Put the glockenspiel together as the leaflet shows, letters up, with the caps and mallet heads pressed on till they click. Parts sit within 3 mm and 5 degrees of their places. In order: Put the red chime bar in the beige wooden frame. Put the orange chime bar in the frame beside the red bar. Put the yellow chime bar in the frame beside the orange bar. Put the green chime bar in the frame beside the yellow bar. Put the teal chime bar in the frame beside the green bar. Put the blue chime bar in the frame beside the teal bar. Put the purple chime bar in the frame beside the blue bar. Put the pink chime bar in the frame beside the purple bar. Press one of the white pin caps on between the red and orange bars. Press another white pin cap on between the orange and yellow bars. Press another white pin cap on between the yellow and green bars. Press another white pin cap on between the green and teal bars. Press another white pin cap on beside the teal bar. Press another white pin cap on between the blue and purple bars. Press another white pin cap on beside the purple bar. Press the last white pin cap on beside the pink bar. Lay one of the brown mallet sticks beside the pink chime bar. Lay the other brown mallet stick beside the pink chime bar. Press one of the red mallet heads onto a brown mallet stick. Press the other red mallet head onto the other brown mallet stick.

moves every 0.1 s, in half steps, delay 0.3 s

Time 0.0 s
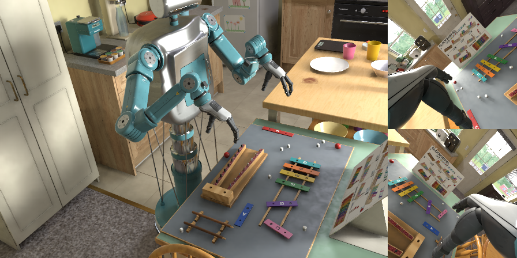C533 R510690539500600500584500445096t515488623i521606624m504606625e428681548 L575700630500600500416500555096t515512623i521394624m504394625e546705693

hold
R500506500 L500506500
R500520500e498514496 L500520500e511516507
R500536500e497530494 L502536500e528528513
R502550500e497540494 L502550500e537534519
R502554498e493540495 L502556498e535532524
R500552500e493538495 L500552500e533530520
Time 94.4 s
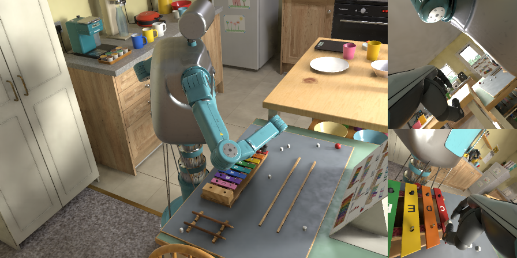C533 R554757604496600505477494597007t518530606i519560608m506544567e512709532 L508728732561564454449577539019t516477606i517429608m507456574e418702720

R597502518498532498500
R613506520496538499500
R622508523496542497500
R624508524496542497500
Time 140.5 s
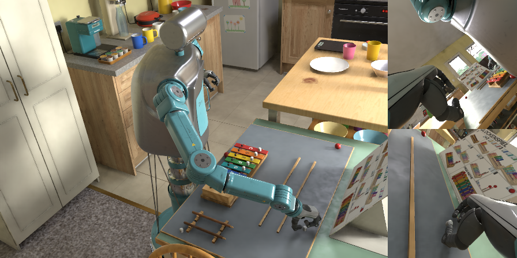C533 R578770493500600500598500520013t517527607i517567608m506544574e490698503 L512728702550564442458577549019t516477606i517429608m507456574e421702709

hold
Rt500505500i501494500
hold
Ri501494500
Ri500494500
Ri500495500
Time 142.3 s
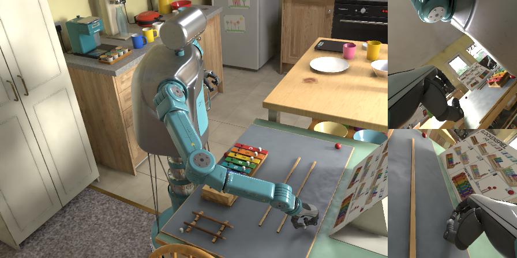C533 R577767494500600500597500522002t518534606i520557608m507544568e489697502 L512728702550564442458577549019t516477606i517429608m507456574e421702709

R434482611502434502500m500500497
R430482612502432502500
R425482610502432502500
R423482609502432502500
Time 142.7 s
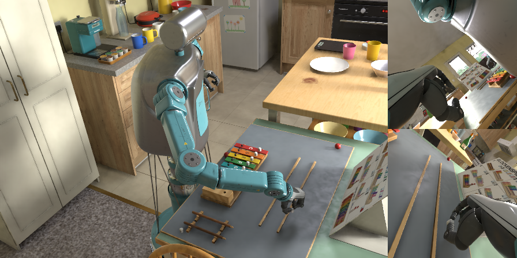C533 R568761511501600499585500552002t517534606i520557608m507544565e480693498 L512728702550564442458577549019t516477606i517429608m507456574e421702709

R421480605502432502500e498492496
R420480603502430502500e504496499
R422480597502430502500e510504503
R425482588500436502500
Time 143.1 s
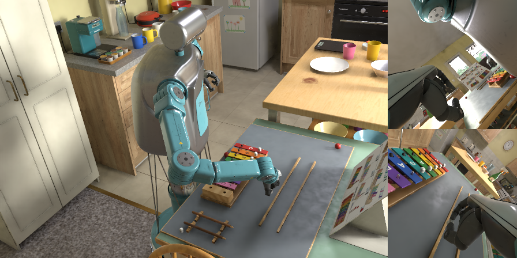C533 R552757534500600499550500587002t517534606i520557608m507544563e476691497 L512728702550564442458577549019t516477606i517429608m507456574e421702709

R431486577500442500500
R447488559502454500500
R467492539502468502500t502507497m500501499
R483494522500482502500
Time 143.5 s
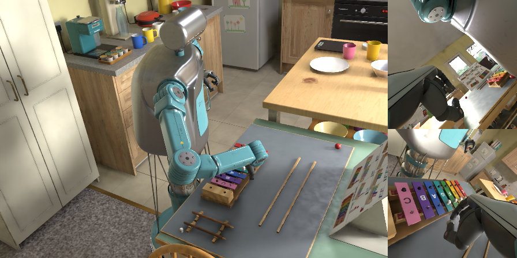C533 R535753555500600499503501600002t517534606i520557609m507544563e477691497 L512728702550564442458577549019t516477606i517429608m507456574e421702709

R493498509
hold
hold
R500512500502500498500
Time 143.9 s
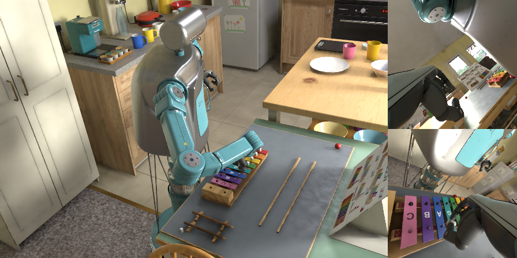C533 R527751564501600500477501597002t518534606i520557609m507545562e480693498 L512728702550564442458577549019t516477606i517429608m507456574e421702709

R500522500501500496500
R500524498501500496500
R500522498
R500518500500500498500
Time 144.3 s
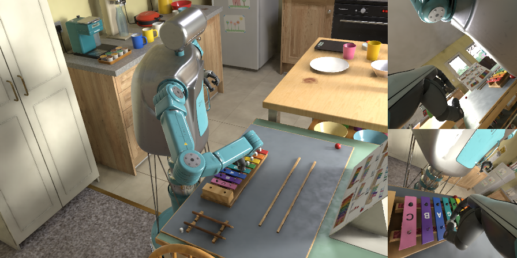C533 R527752564501600500477500597002t518534606i520557609m507545562e480694498 L512728702550564442458577549019t516477606i517429608m507456574e421702709

R500512500
R500510500
R500510500
hold
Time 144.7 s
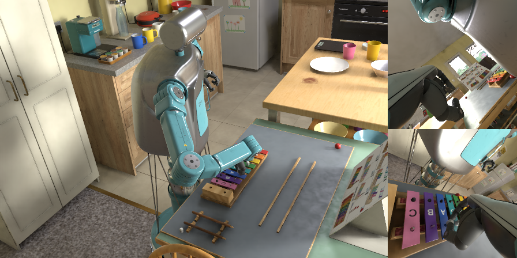C533 R527756564503600501477500597002t518534606i520557609m507545562e479695499 L512728702550564442458577549019t516477606i517429608m507456574e421702709

hold
hold
R500504500t502511494i501487492m500500501
R500508500t503514492i502484490
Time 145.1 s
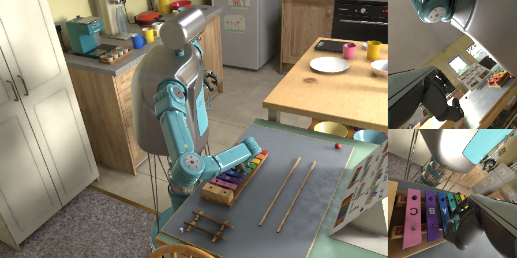C533 R527758564503600500477500597002t518534606i520557609m507545562e479696499 L512728702550564442458577549019t516477606i517429608m507456574e421702709

R500512500
R498514500t503515492i501483489
R500512500
hold
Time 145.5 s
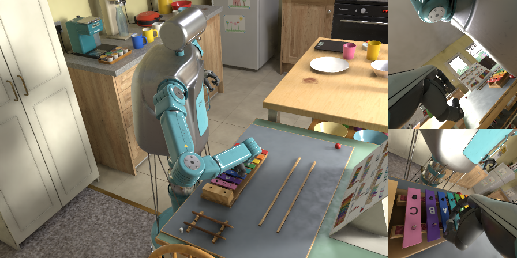C533 R527759564503600501477500597002t518534606i521557609m507545563e479696499 L512728702550564442458577549019t516477606i517429608m507456574e421702709

hold
R500504500
R500498500
R500496500
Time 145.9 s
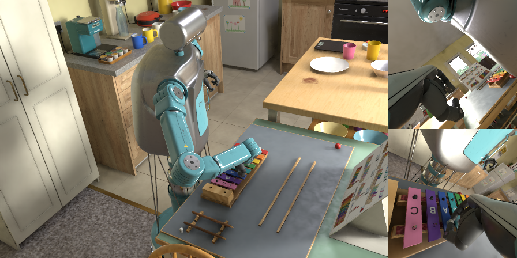C533 R527759564503600500477500597002t518534606i518557608m507545563e479696499 L512728702550564442458577549019t516477606i517429608m507456574e421702709

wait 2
Rt501508496i502491495
R500500500t500500499i500499500
Rt500499500i500501500
R500498500t500498500i500502500
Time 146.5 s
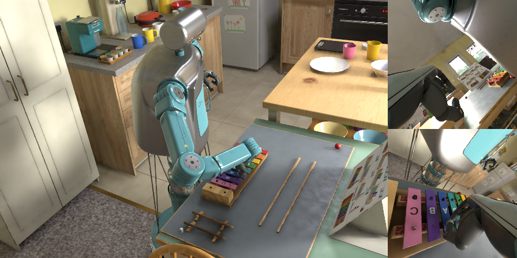C533 R527759564503600500477500597002t518534607i518557609m507545563e479696499 L512728702550564442458577549019t516477606i517429608m507456574e421702709

R500488498t500497500i500503500
R500480498t500497500i499503500
R500478500t500493501i499509499m500499504
R500480500t499496500i499507498m500498507
R500486500t499499500m500498507
Rm500500506
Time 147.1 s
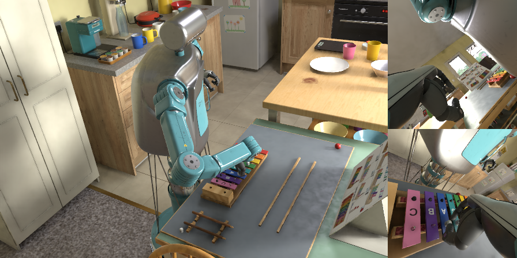C533 R527756564503600500477500597007t518530606i518560609m507545563e479695499 L512728702550564442458577549019t516477606i517429608m507456574e421702709

Rm500501504
hold
Rm500500502
Re495514505
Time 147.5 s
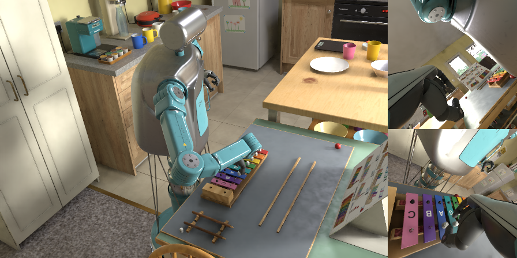C533 R527753564503600500477500597013t517527607i517567608m507543571e479694498 L512728702550564442458577549019t516477606i517429608m507456574e421702709

Re489532511
Re484542516
R500500500e482546520
Re483550526
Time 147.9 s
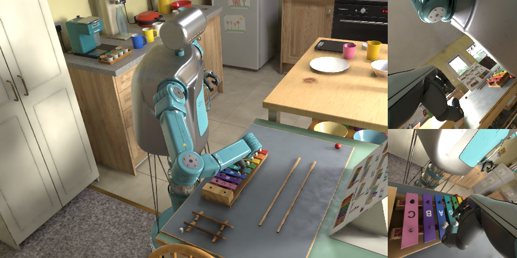C533 R527753564503600500477500597013t517527607i517567608m507543574e478695499 L512728702550564442458577549019t516477606i517429608m507456574e421702709

Re484554530
Re484556534
Re487558540
Re488560548
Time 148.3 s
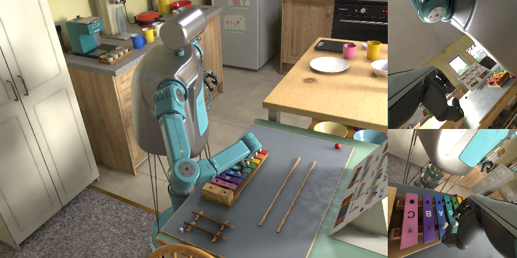C533 R527753564503600501477500597013t517527607i517567608m507543574e475705503 L512728702550564442458577549019t516477606i517429608m507456574e421702709

Re491560556
Re493558559
Re497540543
hold
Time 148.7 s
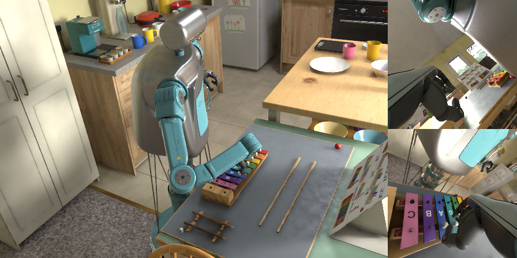C533 R527753564503600501477500597013t517527607i517567608m507543574e472717511 L512728702550564442458577549019t516477606i517429608m507456574e421702709

hold
hold
R502500486500508500500e494488485
R506502469500518500500e484476470
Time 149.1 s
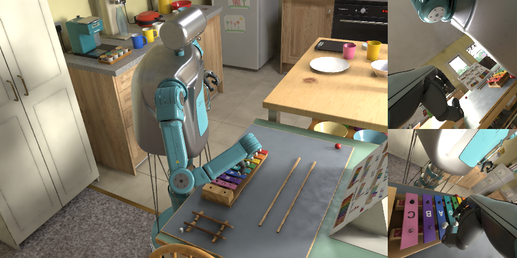C533 R527753564503600501477500597013t517527607i517567608m507543574e471725520 L512728702550564442458577549019t516477606i517429608m507456574e421702709

R512504440500532500500e470472468
R519504415500546502500
R524504390500560502500
R526506376500568500500
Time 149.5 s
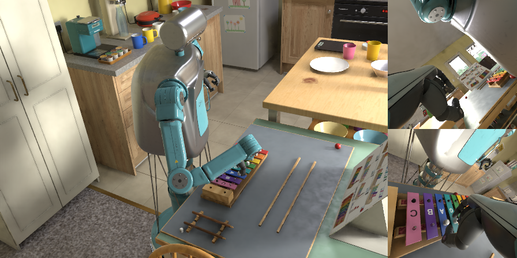C533 R527754561503600500483500599013t517527607i517567608m507543574e469723517 L512728702550564442458577549019t516477606i517429608m507456574e421702709

R528506369498570500500
R528506369498570500500
R530506369500572500500e488498500
R530506369500572500500
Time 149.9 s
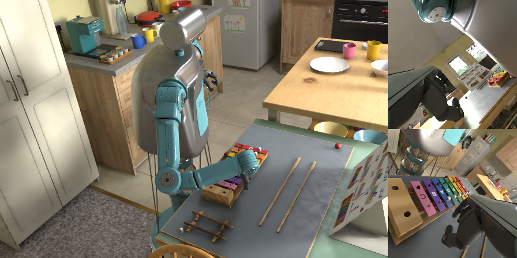C533 R532755539502600500524500597013t517527607i517567608m507543574e460718511 L512728702550564442458577549019t516477606i517429608m507456574e421702709

R528506369498572500500
R530506369498570500500
R530506369500570500500
R530506369500572500500
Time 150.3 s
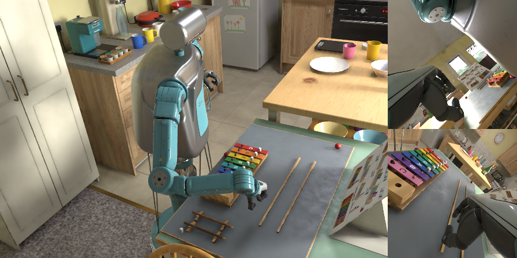C533 R539756511501600500570500571013t517527607i517567608m507543574e456716510 L512728702550564442458577549019t516477606i517429608m507456574e421702709

R530506369498572500500
R530506373498570500500
R527504384498564500500
R524504400498556500500
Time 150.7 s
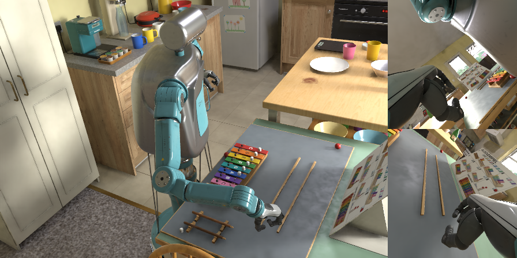C533 R545757482500600501596500526013t517527607i517567608m507543574e461714509 L512728702550564442458577549019t516477606i517429608m507456574e421702709

R517502429498540500500
R511502458498524500500
R506500481498512500500
hold
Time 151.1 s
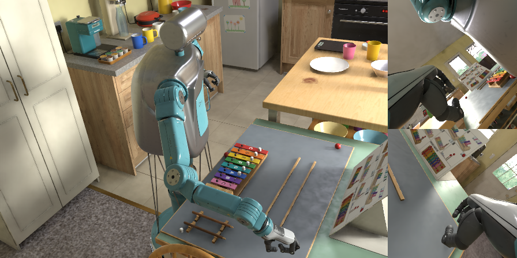C533 R550758457500600501598501480013t517527607i517567608m507543574e473711506 L512728702550564442458577549019t516477606i517429608m507456574e421702709

hold
hold
hold
hold
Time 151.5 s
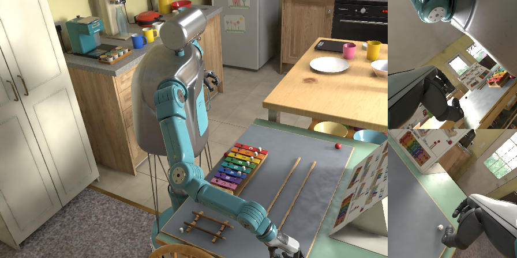C533 R551758452500600501595501468013t517527607i517567608m507543574e477709506 L512728702550564442458577549019t516477606i517429608m507456574e421702709

R500512500
R500524500
R500536500
R500542500
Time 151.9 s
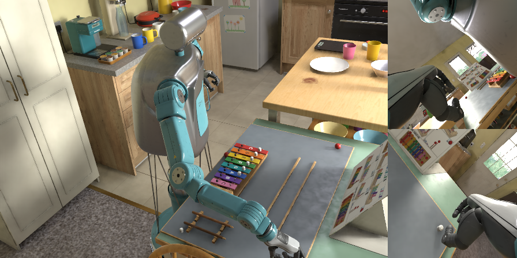C533 R552758452500600500595500468013t517527607i517567608m507543574e477709506 L512728702550564442458577549019t516477606i517429608m507456574e421702709

R500542500
R500534500
R500520500
R500510502
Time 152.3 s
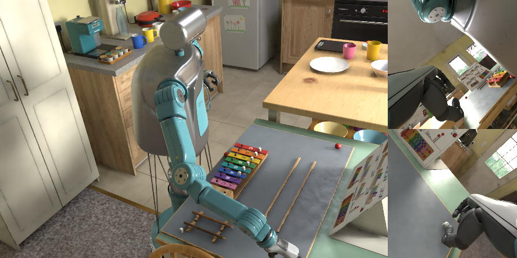C533 R552767452500600501595501469013t517527607i517567608m507543574e478710507 L512728702550564442458577549019t516477606i517429608m507456574e421702709

R500504500
hold
hold
R500500500
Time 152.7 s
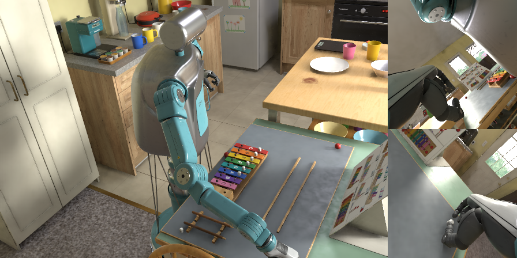C533 R551770452500600501595501469013t517527607i517567608m507543574e480711508 L512728702550564442458577549019t516477606i517429608m507456574e421702709

Rt500503499i500497500
Rt500505499i500495500
Rt500504500
Ri500495500
R500498500t500501500i500495500
Rt500502500i500495500
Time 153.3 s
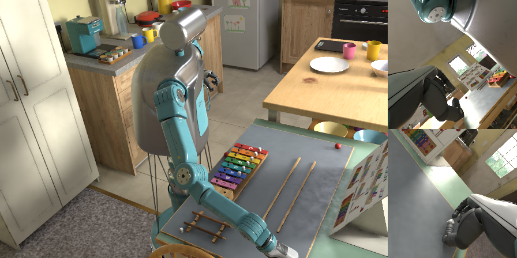C533 R551771452500600500595500469009t517530606i518565608m507543574e480711508 L512728702550564442458577549019t516477606i517429608m507456574e421702709

Rt500503500i500495500
Rt501500500i500499500
Rt501501498i501497498m500500499
Rt501505497i501495496m500500497
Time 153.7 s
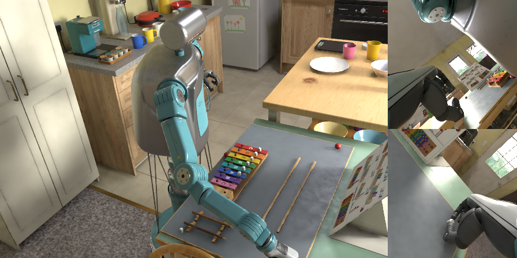C533 R551770452500600500595500469004t517532606i518559608m507543574e480711508 L512728702550564442458577549019t516477606i517429608m507456574e421702709

R500500500t500507496i501493496
R500488502m500500497
R499476506500496498500t500507497i501492496m500500497
R493468525500484500500m500500497
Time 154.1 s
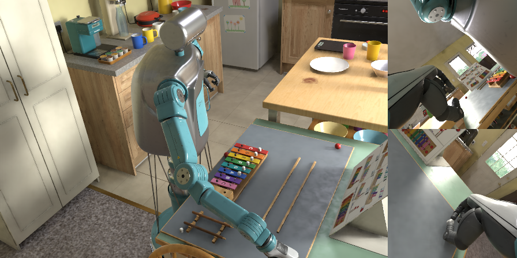C533 R551770452500600500595501469002t518533606i519558608m507543573e480711508 L512728702550564442458577549019t516477606i517429608m507456574e421702709

R484466550500472500500i502492496m500500497
R476472582500454500500m500500497
R469482607500438500500
R465486623502428500500m500500497
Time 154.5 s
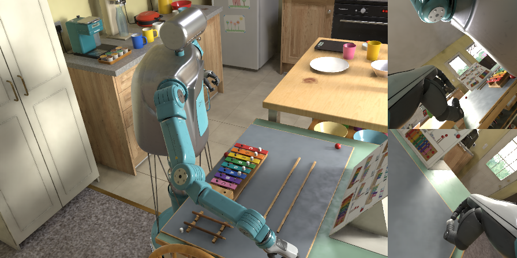C533 R551766454500600500596500473002t518534606i518558608m507544569e477712508 L512728702550564442458577549019t516477606i517429608m507456574e421702709

R462484632502422502500
R463484634502420502500
R462484632502422500500m500501498
R462484632504422499500
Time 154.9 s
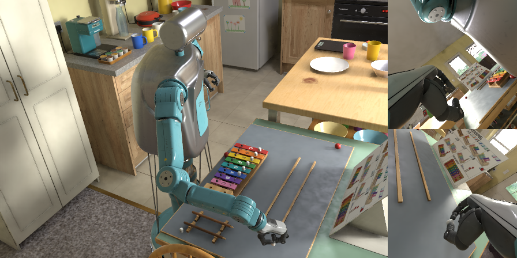C533 R545761475500600499599500514002t517534606i519558608m507544566e463715509 L512728702550564442458577549019t516477606i517429608m507456574e421702709

R463484634502420502500e491504505
R463484634502420502500
R463484634502422502500
R463484634502422502500
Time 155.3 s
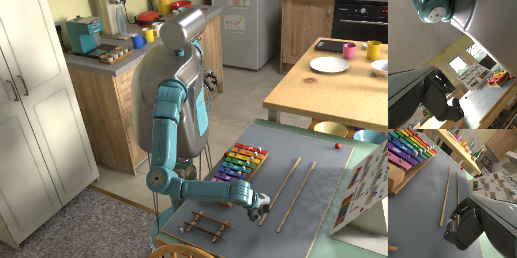C533 R537758503501600499575500566002t517534606i519558608m507544563e455715510 L512728702550564442458577549019t516477606i517429608m507456574e421702709

R462484632502422502500
R465486619502428502500
R471486603502438502500
R481490575502456500500
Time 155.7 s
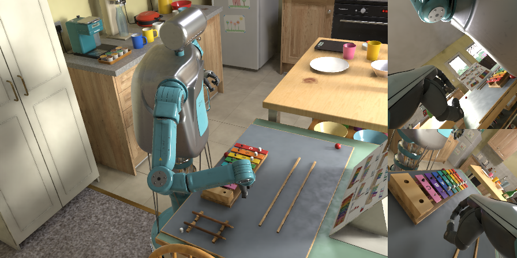C533 R528754532500600499527501596002t517534606i519558608m507545563e456715510 L512728702550564442458576549019t516477606i517429608m507456574e421702709

R488494546502474500500
R495498523502488502500
Re506496497
hold
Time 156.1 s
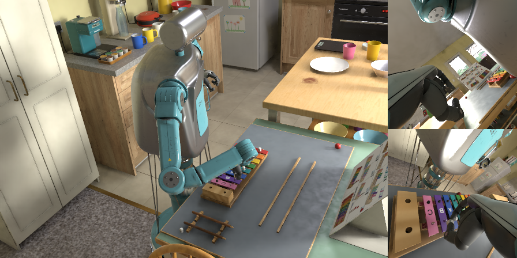C533 R522751553500600499482501598002t517534606i519558608m507545563e464718511 L512728702550564442458576549019t516477606i517429608m507456574e421702709

R500500498502500500500
hold
hold
R500510500501500496500t502507497i501491495
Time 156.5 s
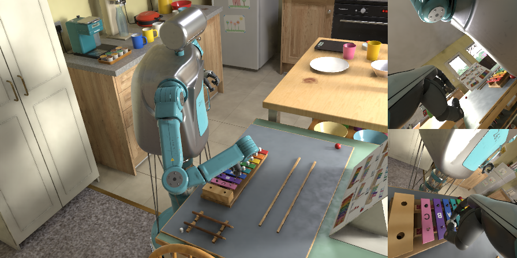C533 R521751556500600500477500597002t517534606i519558608m507545563e466717511 L512728702550564442458577549019t516477606i517429608m507456574e421702709

R500520500503500492500
R500524498
R500522500501500496500
R500518500
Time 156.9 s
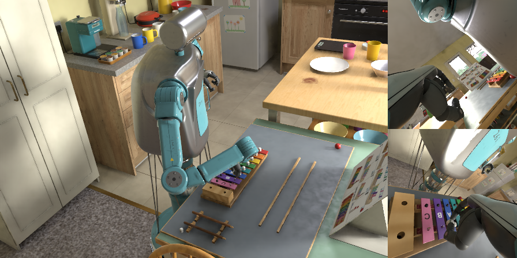C533 R521752556501600501477499597002t517534606i519558608m507545563e465718511 L512728702550564442458577549019t516477606i517429608m507456574e421702709

R500512500
R500510500
R500508500
R500506500
